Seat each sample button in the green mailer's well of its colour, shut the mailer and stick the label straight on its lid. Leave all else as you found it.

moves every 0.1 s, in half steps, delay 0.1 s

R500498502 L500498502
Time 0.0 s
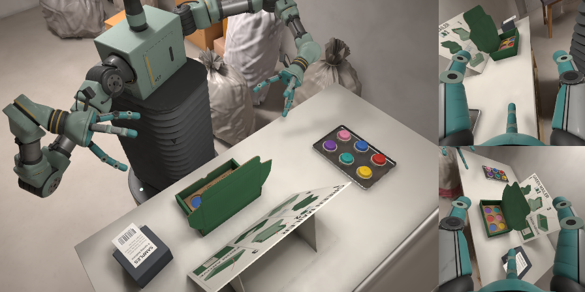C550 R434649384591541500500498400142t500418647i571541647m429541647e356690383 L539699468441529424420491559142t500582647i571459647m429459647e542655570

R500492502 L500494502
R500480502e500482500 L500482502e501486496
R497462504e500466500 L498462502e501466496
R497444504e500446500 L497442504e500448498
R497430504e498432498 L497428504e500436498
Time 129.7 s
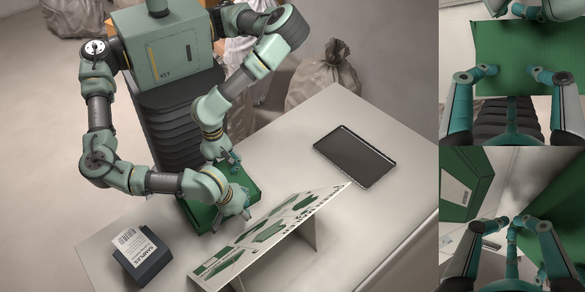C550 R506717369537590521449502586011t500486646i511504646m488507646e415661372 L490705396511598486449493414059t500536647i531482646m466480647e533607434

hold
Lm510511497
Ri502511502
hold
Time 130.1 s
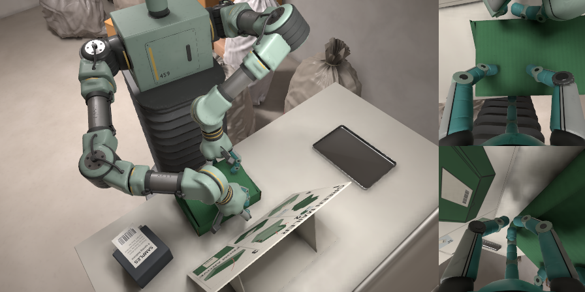C550 R506717369537590520449502586011t500486646i511505646m488507646e415661372 L490705396511598486449493414057t500536647i531482646m468482646e533607434

Ri502511502 Lm509511498
hold
Ri502512502 Lm509510498
hold
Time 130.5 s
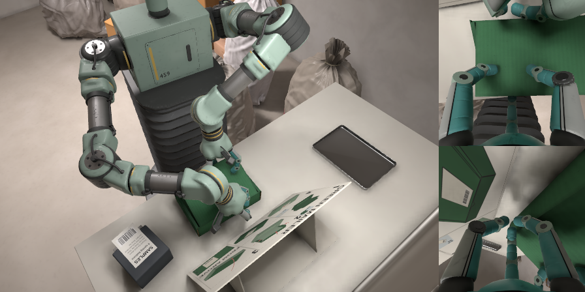C550 R506717369537590520449502586011t500486646i511506646m488507646e415661372 L490705396511598486449493414056t500536647i531482646m469482646e533607434

Ri503512502
L501502496494500499500m509510498
Ri503512502 L498508500487500493500
L497518505480500490500
Ri503512502 L494528509473500484500
L494530511474498486500m508509498
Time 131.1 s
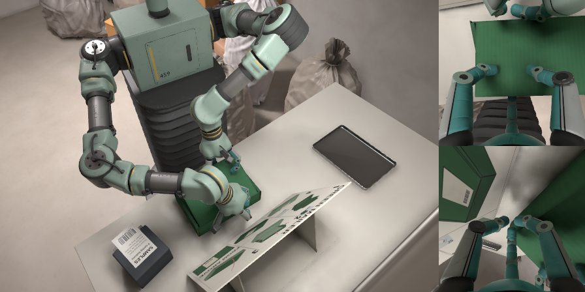C550 R506717369537590520449502586012t500486646i512506646m488507646e415661372 L489706396513597481449491415056t500536647i531482646m469483646e532607434

L491524512t500499500m508508498
Ri503513502 L491514514494498501500
L488502520507498508500
Ri503511502 L487500522514498511500m508507498
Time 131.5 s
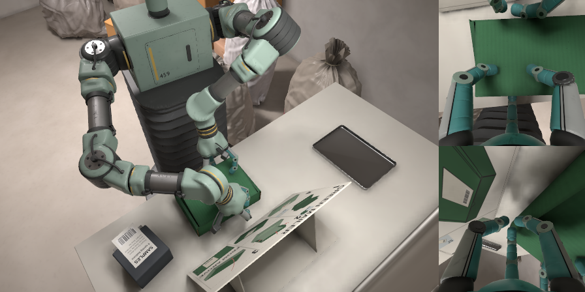C550 R506717369537590521449502586012t500486646i512508646m488507646e415661372 L488710398518594472449484416056t500537647i531482646m469484647e527607431

Ri503509502 L487508524514500511500
R497494504i502507502 L490520520509500506500t500497499m509506497
R495474495 L492532517502500500500t500496499m509505497e493524486
R487450485500502500500i501504501 L495536513497500495500i498499500e483524482
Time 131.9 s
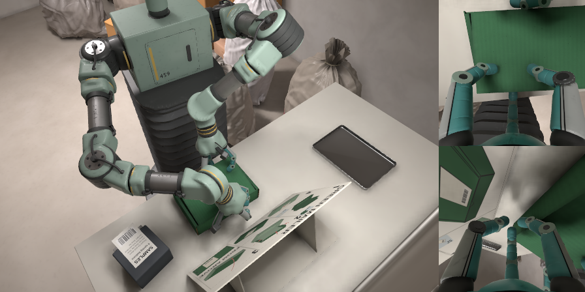C550 R506717369537590521449501586015t500486646i512514648m488507646e415661372 L486711401513596477450486415056t500538647i533483646m470486647e530609432

R470420479498502500500i501498500 L498538512493500494500m506502498e477524481
R445408478492504500500i499491498 L498532510491500494500i497498501m505501499
R420412481484504499500i499490498 L503528505m501499501
R400428481476508499500 Lt500498500i495497501m498496504
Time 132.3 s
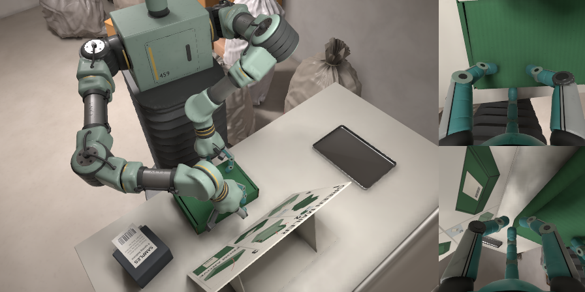C550 R502707367537591520450502586016t500486646i514514648m488507646e412655371 L485715403515595474449485415050t500535646i534483646m477489642e526611429

R385444484469510500500 Lt500499500i495497500m493493506
R378454487465510499500 L509508498t500501500m489491507
R376458488463510500500 L510494502496498499500t500502500i494498499m486489508
R383462492464510499500 L517474508i494498499m484488509
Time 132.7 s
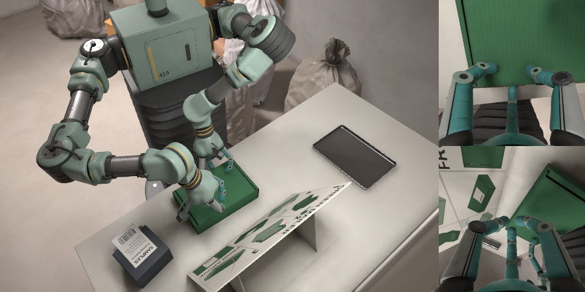C550 R486697364539592504454515587013t500486646i513508647m488507646e394648369 L484715403516595473449485415046t500534646i533482647m481490640e525611429

R399466493467510499500 L527452520495498497500i498500499m482486508
R423472498476508499500 L537436536i502501500m482485507
R453480502485504501500 L551426549i503502500m491492502
L556426555m502502498
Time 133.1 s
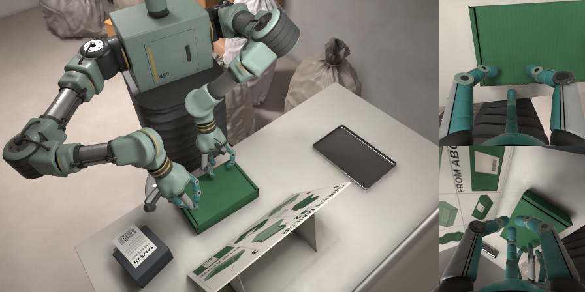C550 R469693361539591486459531586013t500486646i513508647m488507646e376644372 L487710405517594472449484415059t500536646i529481646m465478649e528607432

L555436550m507506497
L543452540
R502498500 L526470524500500500500
L512484513
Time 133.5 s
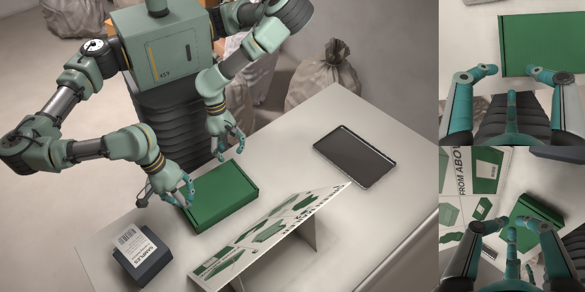C550 R466691361539591483459533585013t500486646i513508647m488507646e374643373 L495700412517594471449483415057t500536646i531482646m467481647e536598441

hold
hold
L501498504
hold
